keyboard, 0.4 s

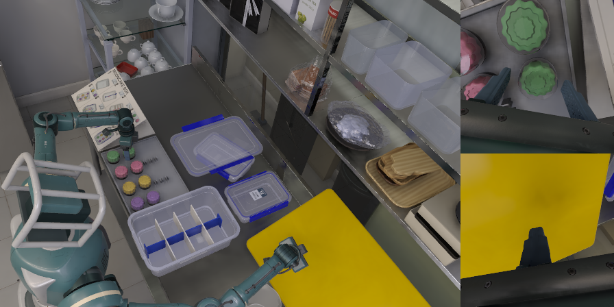R 404 1355 711, 45 76 46, -48 -22 85, 0. L -288 1464 1227, 1 100 1, -1 -1 100, 80. Base. Camera 1508, 9 76 65, 99 -11 0

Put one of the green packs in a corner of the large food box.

L> f1 x29
